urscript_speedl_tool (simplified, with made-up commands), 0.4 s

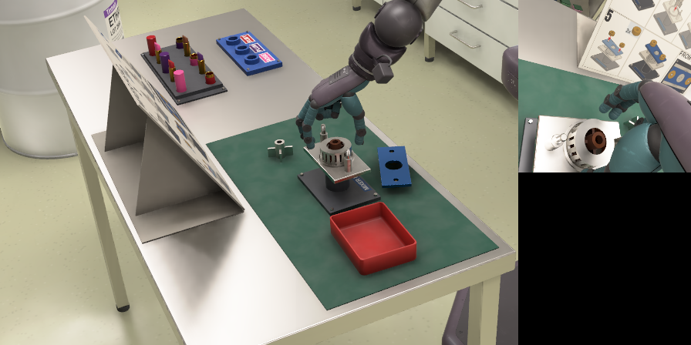R 54 796 1301, 0 100 0, -100 0 9, 69, tips 15 4 125, 24 89 126, 6 89 126, -10 40 66, -22 39 59. Base. Camera 903, -5 55 83, 100 10 0

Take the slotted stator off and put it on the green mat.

speedl(in_tool([0.001, 0.001, 0.029, 0.00, 0.00, 0.00]), a=5)
rq_move(103)
set_thumb([0.000, 0.006, 0.000])
set_index([0.000, -0.012, 0.000])
set_middle([0.000, -0.013, 0.000])
set_ring([0.000, 0.000, 0.000])
set_little([0.000, 0.000, 0.000])
set_base([0.000, 0.000, 0.000])
